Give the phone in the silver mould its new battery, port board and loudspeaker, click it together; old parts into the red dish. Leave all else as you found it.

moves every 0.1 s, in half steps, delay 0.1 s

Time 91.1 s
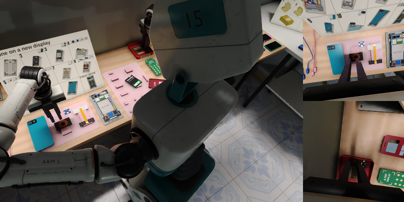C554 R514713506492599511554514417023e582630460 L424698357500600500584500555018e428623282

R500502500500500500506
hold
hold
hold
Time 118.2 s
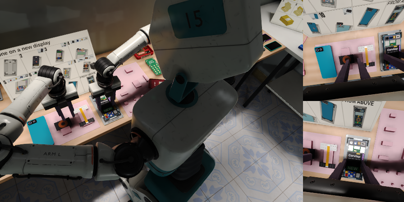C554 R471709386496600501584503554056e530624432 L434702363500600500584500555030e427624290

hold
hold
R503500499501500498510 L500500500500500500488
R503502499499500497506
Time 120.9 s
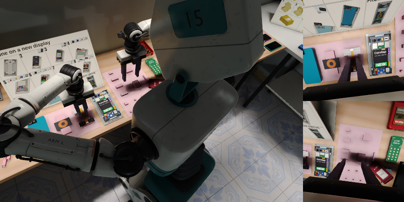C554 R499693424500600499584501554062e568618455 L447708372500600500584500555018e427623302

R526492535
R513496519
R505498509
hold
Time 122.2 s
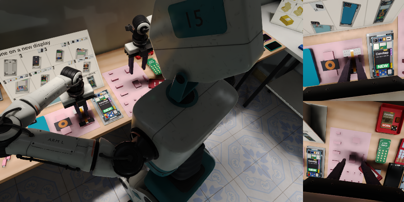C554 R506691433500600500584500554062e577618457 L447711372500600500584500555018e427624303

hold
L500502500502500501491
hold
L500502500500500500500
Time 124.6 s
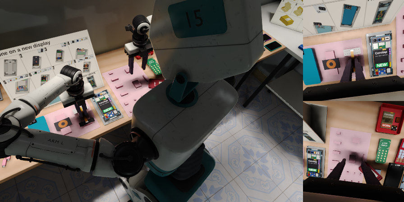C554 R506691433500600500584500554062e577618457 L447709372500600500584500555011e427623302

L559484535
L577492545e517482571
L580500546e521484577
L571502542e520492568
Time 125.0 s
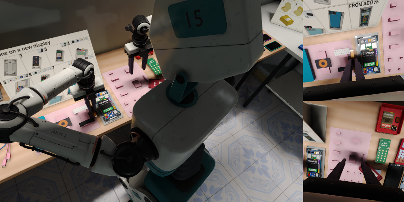C554 R506691433500600500584500554062e577618457 L459705379500600500584500555011e429620313

L553506530e516498548
L531508518
L512506507
L504502502
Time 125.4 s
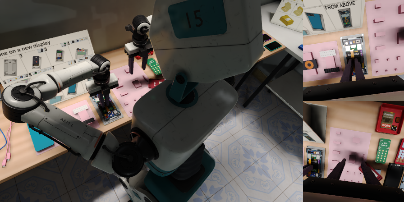C554 R506691433500600500584500554062e577618457 L471706386500600500584500555011e433618324

hold
hold
L498506499
L498512499
L497512501
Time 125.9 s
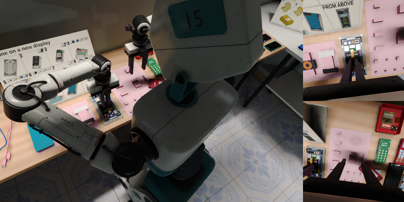C554 R506691433500600500584500554062e577618457 L471707386500600500584500555011e433619325

L499510502
hold
L500502500
L500502500
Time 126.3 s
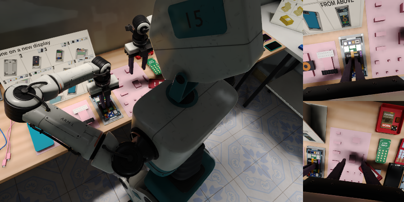C554 R506691433500600500584500554062e577618457 L471709386500600500584500555011e433620325

hold
hold
L500502500500500500510
L500502500500500500506
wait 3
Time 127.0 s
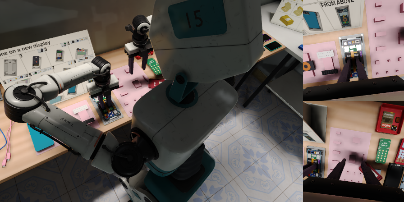C554 R506691433500600500584500554062e577618457 L471709386500600500584500555021e433620325

hold
hold
L500498500
L500494500
L500490500
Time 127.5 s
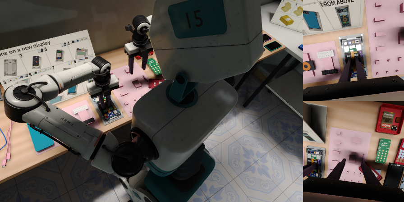C554 R506691433500600500584500554062e577618457 L471709386500600500584500555017e433620325

L500492500
L500496500
hold
hold
L500500500500500500483
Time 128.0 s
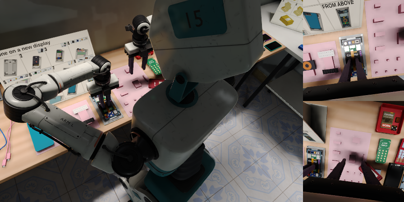C554 R506691433500600500584500554062e577618457 L471707386500600500584500555017e433619325

hold
hold
hold
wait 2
L500502500
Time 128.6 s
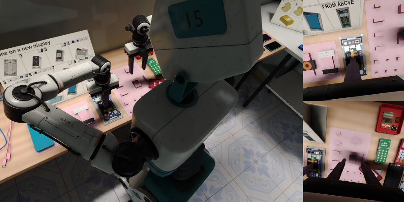C554 R506691433500600500584500554062e577618457 L471707386500600500584500555000e433619325

L500504500
L500508500
L500512500
L500516500
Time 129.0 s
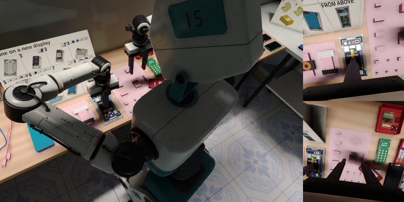C554 R506691433500600500584500554062e577618457 L471709386500600500584500555000e433620325

L500516500
L500518500
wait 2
L500508500
L500500500
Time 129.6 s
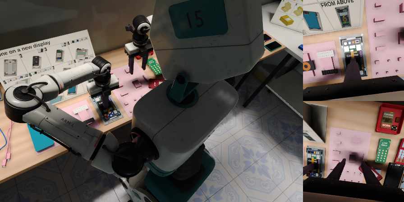C554 R506691433500600500584500554062e577618457 L471709386500600500584500555000e433620325

L500498500
hold
hold
hold
L500496500500500500540
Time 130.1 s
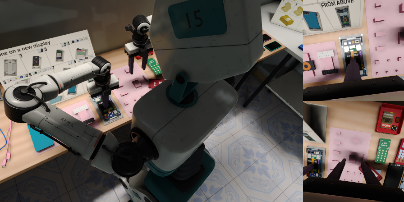C554 R506691433500600500584500554062e577618457 L471709386500600500584500555000e433620325

L500492500500500500540
L500486500500500500540
L497484497500500500540
L485484480500500500540
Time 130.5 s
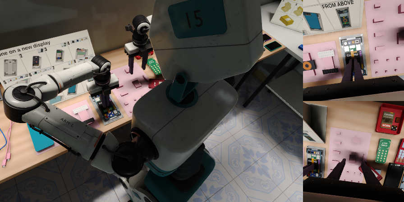C554 R506691433500600500584500554062e577618457 L471707386500600500584500555016e433619325

L469488460500500500540
L452494440500500500523e481496424
L442500424e479504403
L440506423e484512403
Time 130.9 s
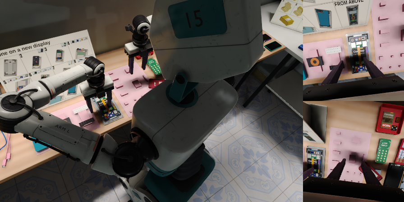C554 R506691433500600500584500554062e577618457 L464704378500600500584500555080e430618314

L446514433e490516417
L465520456
L482522477
hold
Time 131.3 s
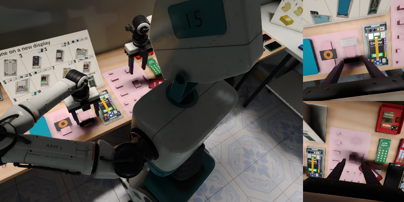C554 R506691433500600500584500554062e577618457 L453707364500600501584499554080e427622296

L498504499
hold
hold
L500508500
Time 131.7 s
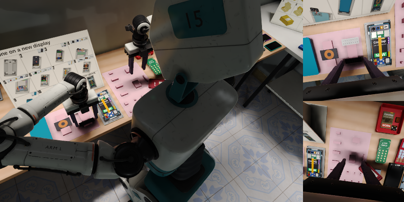C554 R506691433500600500584500554062e577618457 L453709363500600500584500554080e427623295

L497516501
L497516501
L500512500
L500506500
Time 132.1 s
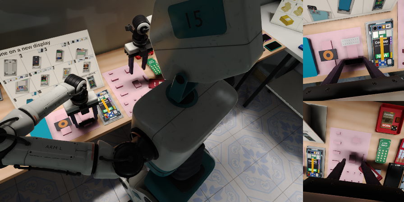C554 R506691433500600500584500554062e577618457 L452711364500600500584500554080e427624296

L500504500500502500500
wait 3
L500500500500500500478
hold
hold
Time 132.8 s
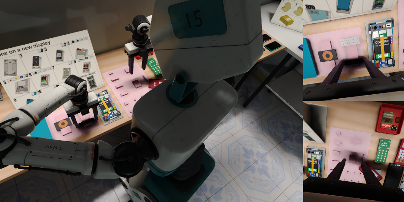C554 R506691433500600500584500554062e577618456 L452712364500600500584500554080e426624296

hold
hold
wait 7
L500496500
L500490500
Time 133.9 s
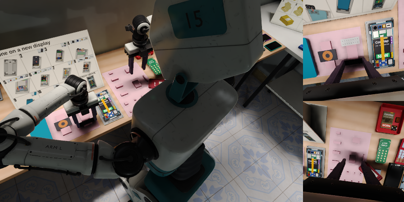C554 R506691433500600500584500554062e577618457 L452712364500600500584500554068e426624296

L500484500
L504480502
L519476511
L539476520
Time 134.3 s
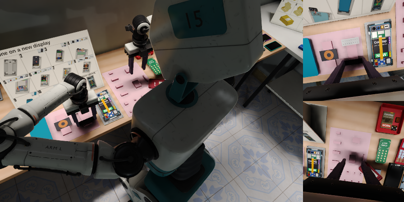C554 R506691433500600500584500554062e577618457 L453709364500600500584500554068e427623295

L564482533e507474558
L583490541500498500500e513474580
L586498542e517482586
L577504538e518490578
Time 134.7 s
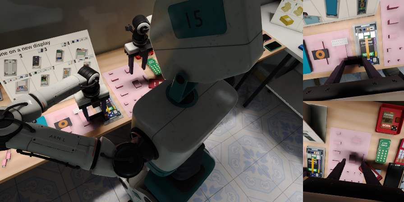C554 R506691433500600500584500554062e577618457 L465705370499600500584501554068e429618308

L555508529e513496554
L532508516
L515506506
L504502502501500498500
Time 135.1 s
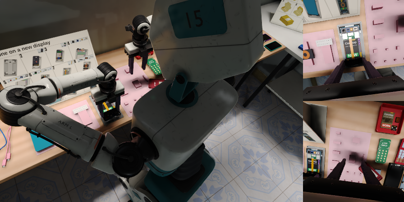C554 R506691433500600500584500554062e577618457 L478706376499600500584501555068e432617321

hold
hold
L500506500
L500512500
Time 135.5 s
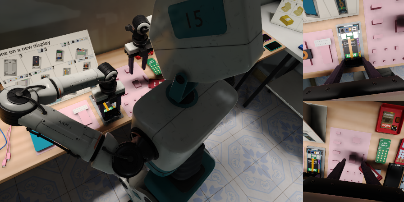C554 R506691433500600500584500554062e577618457 L478707376500600500584500555068e432617321

L500512500
L500508500
L500508500
L500510500
